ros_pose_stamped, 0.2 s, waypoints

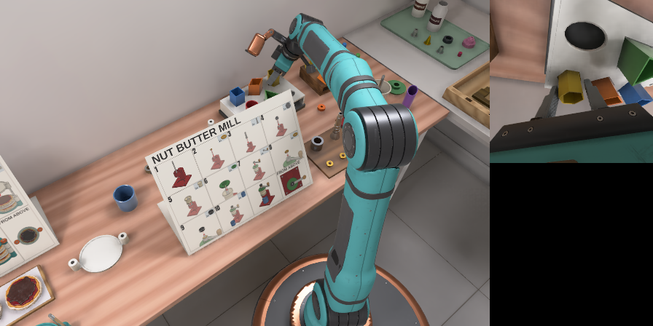R 667 -371 87, 38 15 -91, -36 93 0, 48. Base. Camera -11 463 1006, 42 -43 -80, -72 -70 0
pose: {position: {x: 0.6671, y: -0.3715, z: 0.0865}, orientation: {x: -0.182, y: 0.961, z: 0.037, w: 0.207}}
gripper: {position: 0.0479}
base: {forward: 0.0000, left: 0.0000, turn_left: 0.000}

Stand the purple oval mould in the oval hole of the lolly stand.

pose: {position: {x: 0.6671, y: -0.3715, z: 0.0965}, orientation: {x: -0.185, y: 0.960, z: 0.039, w: 0.207}}
base: {forward: -0.0007, left: -0.0001, turn_left: 0.000}
